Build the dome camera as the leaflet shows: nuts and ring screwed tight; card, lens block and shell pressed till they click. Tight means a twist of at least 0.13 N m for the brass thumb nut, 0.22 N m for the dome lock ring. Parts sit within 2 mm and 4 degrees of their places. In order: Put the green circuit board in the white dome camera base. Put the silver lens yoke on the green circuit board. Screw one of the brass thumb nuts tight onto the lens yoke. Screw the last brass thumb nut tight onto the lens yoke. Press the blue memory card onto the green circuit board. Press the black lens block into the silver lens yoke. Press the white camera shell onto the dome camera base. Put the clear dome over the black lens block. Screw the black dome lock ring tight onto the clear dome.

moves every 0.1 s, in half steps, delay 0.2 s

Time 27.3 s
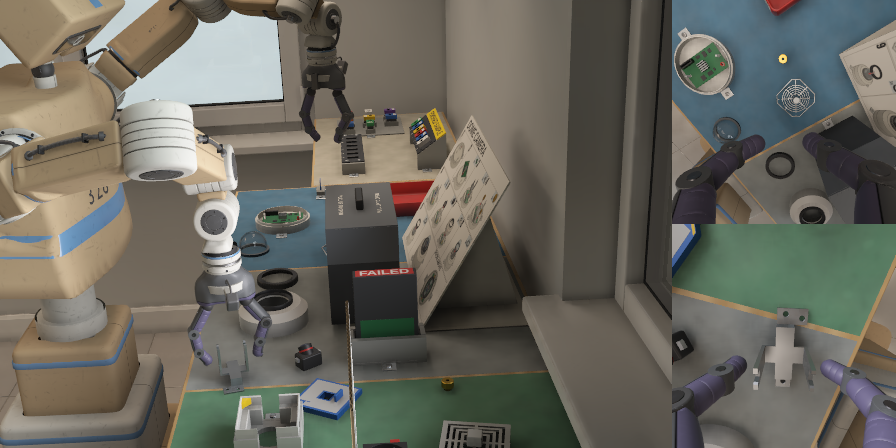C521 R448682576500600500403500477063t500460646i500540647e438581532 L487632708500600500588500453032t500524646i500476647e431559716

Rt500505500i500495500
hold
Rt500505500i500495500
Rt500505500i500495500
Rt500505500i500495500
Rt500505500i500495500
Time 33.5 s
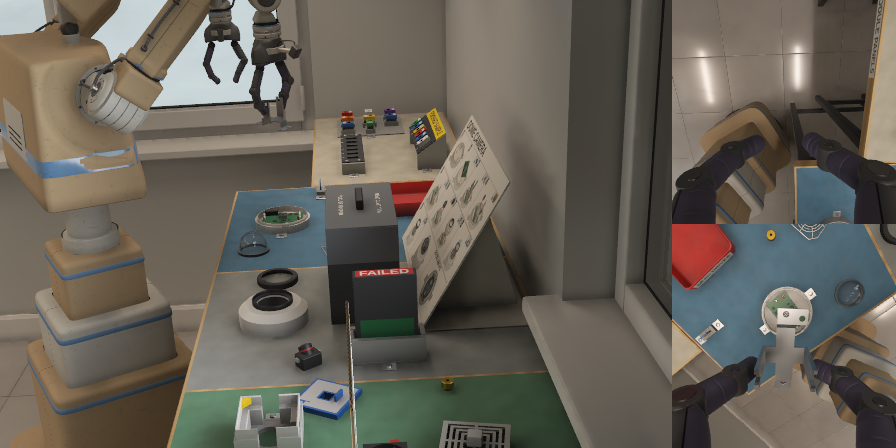C521 R458625745500600501436500423039t500473645i500529646e438548691 L419632857500600500600500502032t500524646i500476647e365559837

R501574492500424500500
R501588492500416500500
R498602493500430500500
R497608495503454499500
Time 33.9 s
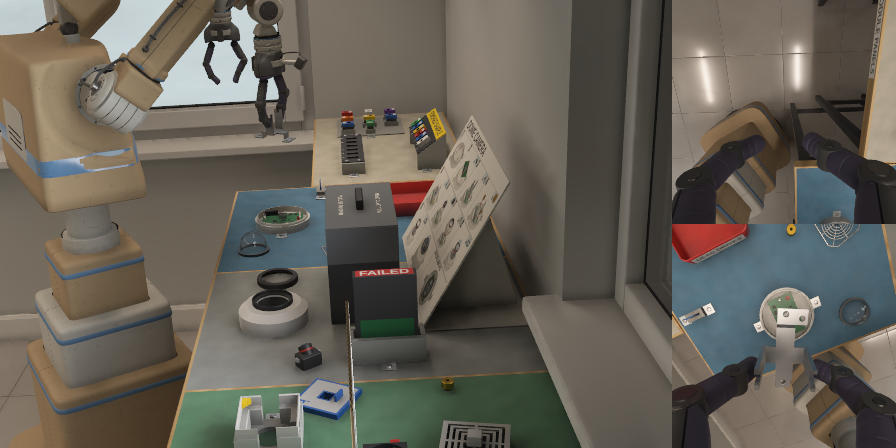C521 R458634744500600500465500406039t500473645i500529646e441551691 L419632857500600500600500502032t500524646i500476647e366559837

R497614495503478499500
R499612497
R499594497e533568521
R499566497501500498500e524554516
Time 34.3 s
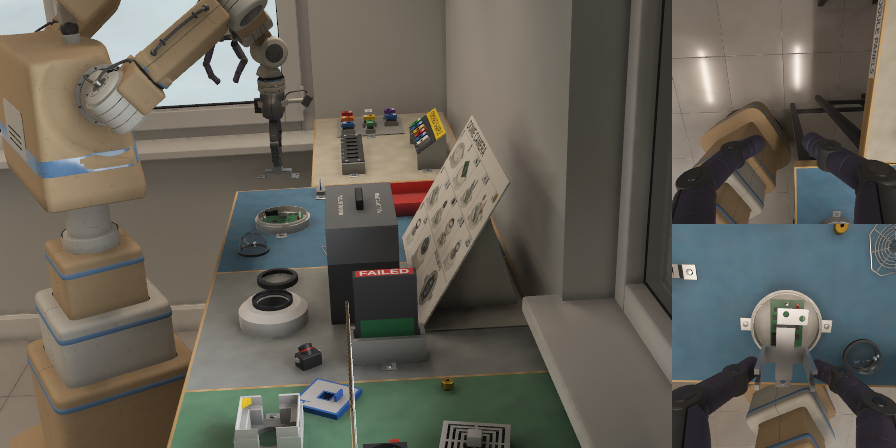C521 R458656744500600500501500400039t500473645i500529646e449561693 L419632857500600500600500502032t500524646i500476647e365559837

R497532497
hold
hold
hold
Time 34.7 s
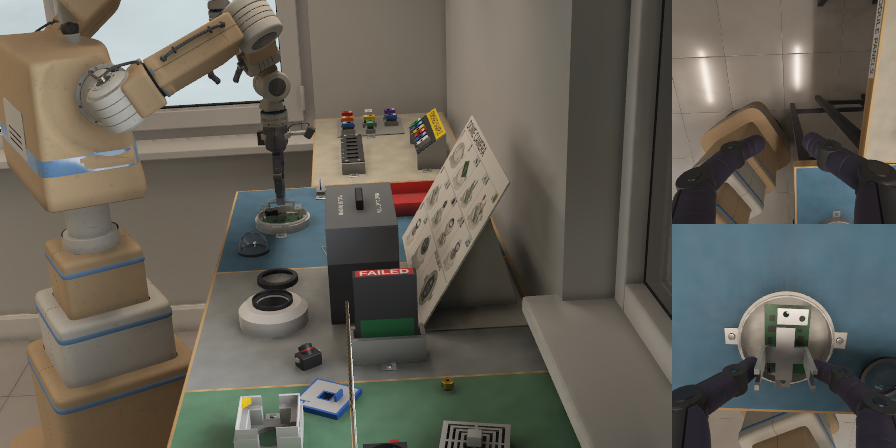C521 R458672743500600500501500400039t500473645i500529646e454572696 L419632857500600500600500502032t500524646i500476647e365559837

hold
hold
R499500497
R499504496
R499508496
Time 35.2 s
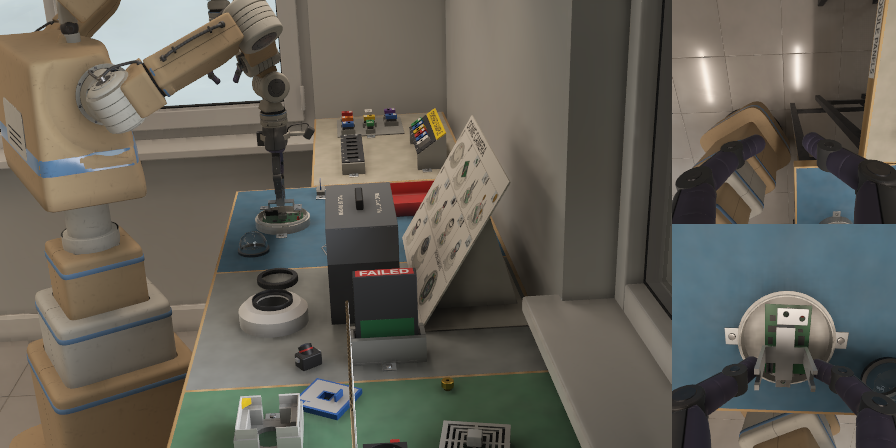C521 R458672743500600500501500400039t500473645i500529646e454572696 L419632857500600500600500502032t500524646i500476647e365559837

R499508496
R499508497
R499510497
R498510499
